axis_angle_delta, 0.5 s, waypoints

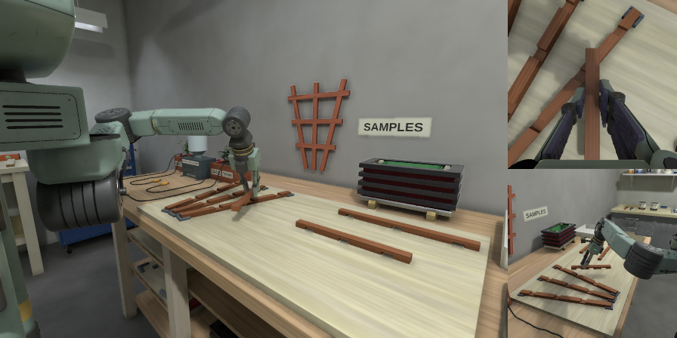R 698 70 87, 39 20 -90, 46 -89 1, 21. Base. Camera 144 -514 311, 68 70 -19, 71 -70 -2

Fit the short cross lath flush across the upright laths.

position: -5.1 9.1 0.0; rotation: 0.01 0.01 1.00 33.6; gripper: 0.0
base: 0.0 0.0 0.0
